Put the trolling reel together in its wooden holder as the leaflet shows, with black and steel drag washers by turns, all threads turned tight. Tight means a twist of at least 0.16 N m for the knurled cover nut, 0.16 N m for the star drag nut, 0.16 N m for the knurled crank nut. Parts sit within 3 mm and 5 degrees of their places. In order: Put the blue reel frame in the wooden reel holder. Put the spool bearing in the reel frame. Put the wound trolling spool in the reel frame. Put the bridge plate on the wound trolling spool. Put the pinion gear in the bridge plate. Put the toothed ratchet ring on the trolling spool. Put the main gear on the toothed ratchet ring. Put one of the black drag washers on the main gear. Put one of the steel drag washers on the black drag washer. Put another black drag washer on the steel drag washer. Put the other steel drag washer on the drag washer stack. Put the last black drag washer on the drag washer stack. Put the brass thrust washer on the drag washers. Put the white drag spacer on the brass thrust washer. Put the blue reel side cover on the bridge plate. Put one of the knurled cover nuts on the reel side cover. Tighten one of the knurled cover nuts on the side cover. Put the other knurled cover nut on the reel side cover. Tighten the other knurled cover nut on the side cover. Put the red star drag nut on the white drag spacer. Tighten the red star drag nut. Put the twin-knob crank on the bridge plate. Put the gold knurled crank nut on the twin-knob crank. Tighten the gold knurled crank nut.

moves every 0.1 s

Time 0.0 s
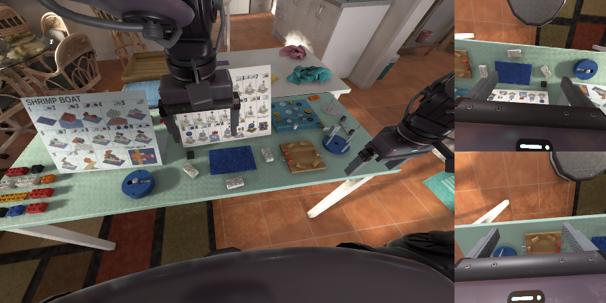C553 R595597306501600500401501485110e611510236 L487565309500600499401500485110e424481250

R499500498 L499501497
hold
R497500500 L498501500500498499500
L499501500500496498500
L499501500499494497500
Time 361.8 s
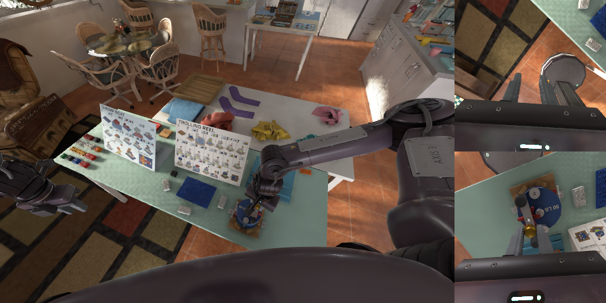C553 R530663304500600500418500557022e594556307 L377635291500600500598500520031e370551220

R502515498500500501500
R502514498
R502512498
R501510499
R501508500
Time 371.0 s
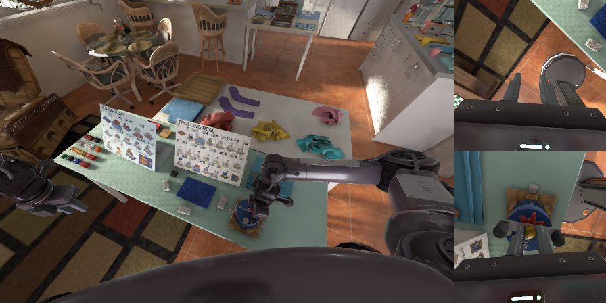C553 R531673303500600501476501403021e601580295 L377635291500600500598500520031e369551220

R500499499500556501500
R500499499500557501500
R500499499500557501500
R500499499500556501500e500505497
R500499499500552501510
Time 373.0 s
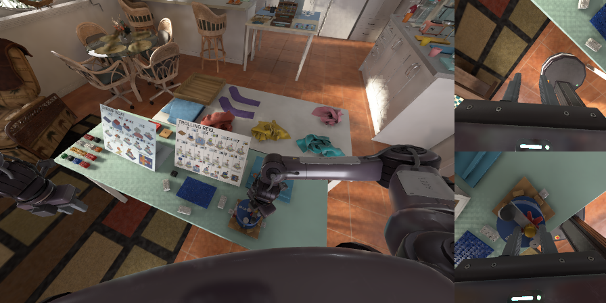C553 R531672303499600500560500420030e600578296 L377635291500600500598500520031e369551220

R501499499501444500500e497491507
R501500499500445500500
R501500499500445500500
R502499499501444499500
R502499499501444500500
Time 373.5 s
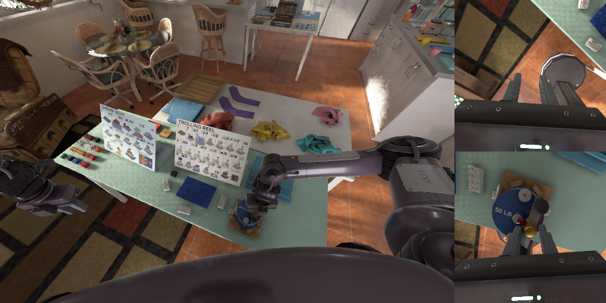C553 R531672303500600501599500513030e599573299 L377635291500600500598500520031e369551220

R501500500500444500500e496490507
R501500499500444500500
R500499499500444500500
R501499499500445500500
R502500499500445500500
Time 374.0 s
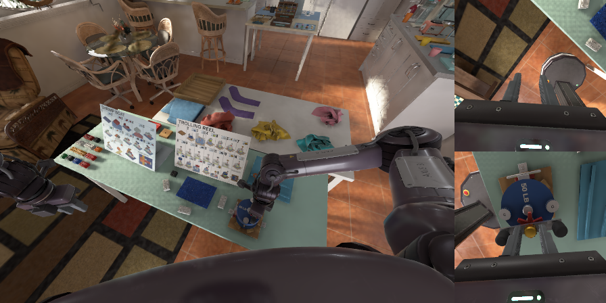C553 R531672304500600500538500593030e597569302 L377635291500600500598500520031e370551220

R501500499500444500500e494490507
R501499499501444500500
R501499499501444500500
R501500499500444500500
R501500500500449500488e492489507
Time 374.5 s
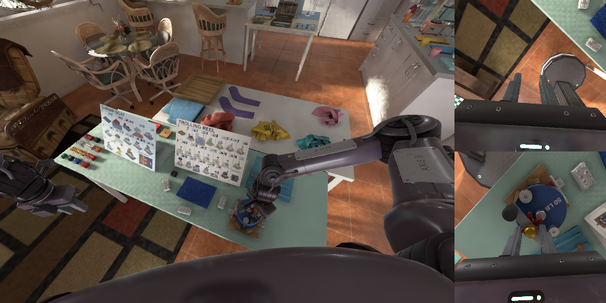C553 R531672303499600500446499584030e595564306 L377635291500600500598500520031e369551220

R502499499500468500500
R501499499
hold
hold
R501500499500500500500
R501500499500500500496
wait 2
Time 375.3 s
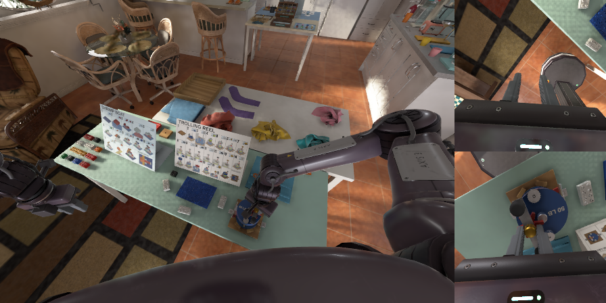C553 R531672303499600500424499565021e593562307 L377635291500600500598500520031e369551220

hold
hold
R501501499
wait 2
R501501499500523500500
R501501499500547500500
R501501499500556500500
R501501499500556501500
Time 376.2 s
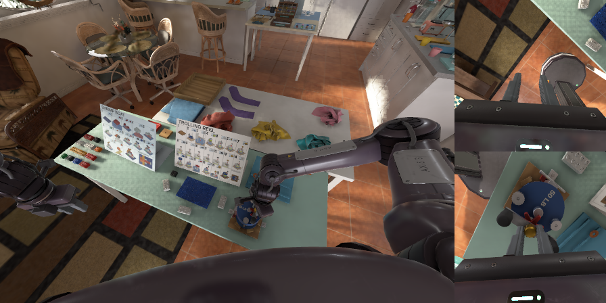C553 R531672303500600500480500598021e595565305 L377635291500600500598500520031e369551220

R501501499500556501500
R501501499500557501500e503507496
R501501499500557500500
R501501499500556500500
R501501499500556501500
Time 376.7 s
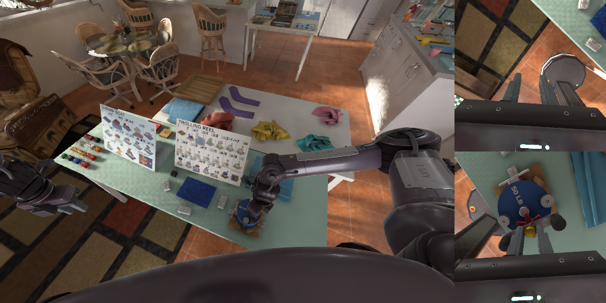C553 R531672304500600500575500566021e597570302 L377635291500600500598500520031e369551220

R501501499500557501500
R501501498500557501500
R501501498500556501500
R501501498499556501500e501507496
R501501498499557501500
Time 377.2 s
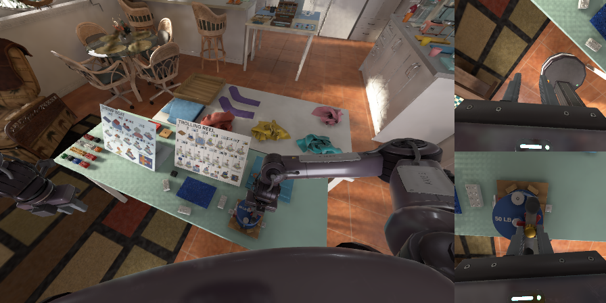C553 R531672304499600500594501466021e600574299 L377635291500600500598500520031e369551220

R501501498500557500500
R501501498500556500500
R501501498499556501500
R500501498499556501500e500506496
R500501499500557500500
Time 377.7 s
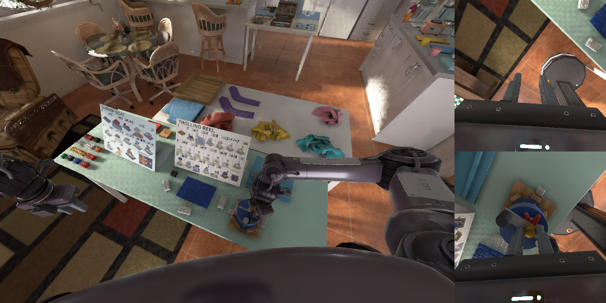C553 R531672304500600500528501404021e601579296 L377635291500600500598500520031e369551220

R500501499500557500500
R500501499500556501500
R500501499500556501500e501506496
R500501499500556501500
R500501499500557501500
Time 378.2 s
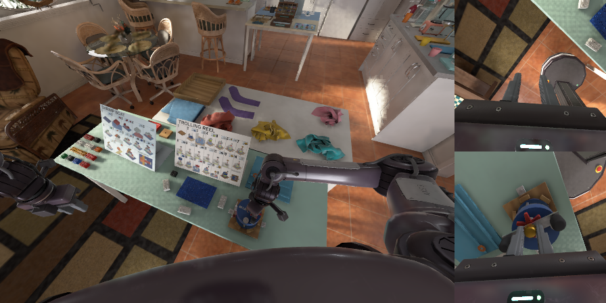C553 R531673304500600501423501436021e601582293 L377635291500600500598500520031e369551220

R500501499500557501500
R500501499500553501510
R501501499500533501509
R501501499500512501500
hold
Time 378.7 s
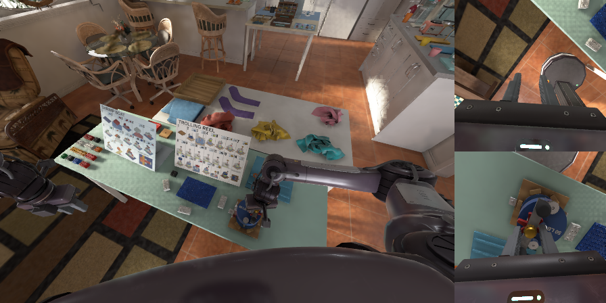C553 R531673303500600500400500493031e601586291 L377635291500600500598500520031e369551220

R500500499500496500500e499497504
R501499499500476500500
R501499499500456500500
R501499499500446500500
R501500499500444500500
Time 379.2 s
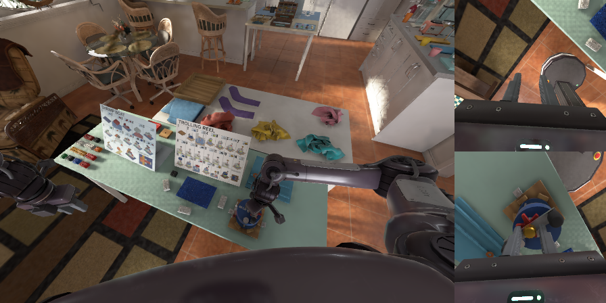C553 R531673303500600500426500433030e601583292 L377635291500600500598500520031e369551220

R501500500500444500500e498492507
R501499500500445500500
R501499499501445500500
R501500499501444500500
R501500499500444500500e497492507
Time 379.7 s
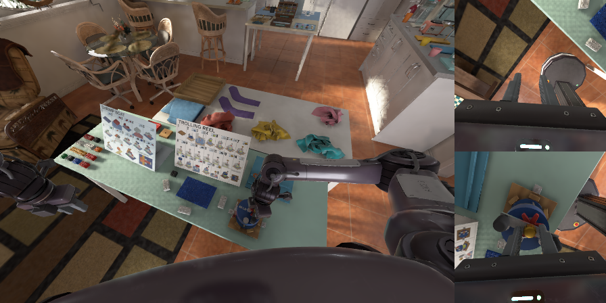C553 R531673303500600500522500402030e601580295 L377635291500600500598500520031e369551220

R501499499500444500500
R501499499500444500500
R501500499501445500500
R502500500501445500500
R502500499500444500500e496490507
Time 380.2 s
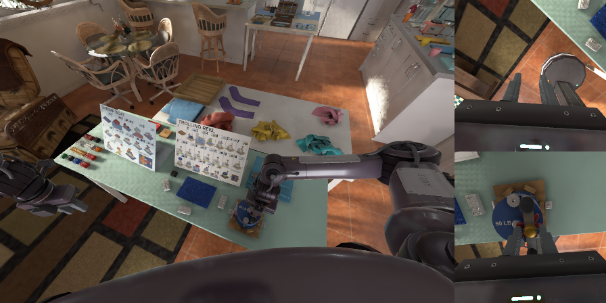C553 R531673303500600500596501471030e600576298 L377635291500600500598500520031e369551220

R501499499500444500500
R501499500500444500500
R501500499501444500500
R501500499501445500500
R501499499500445500500e494490508
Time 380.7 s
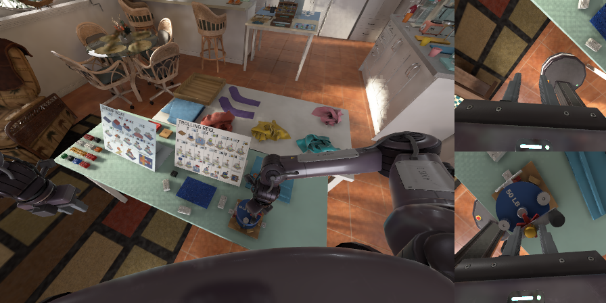C553 R531673303499600501572500569030e598571301 L377636291500600500598500519031e369551220

R501499499500444500500
R501500500500444500500
R501500499500444500500
R501499499501445500500
R501499499501445500500e493489507
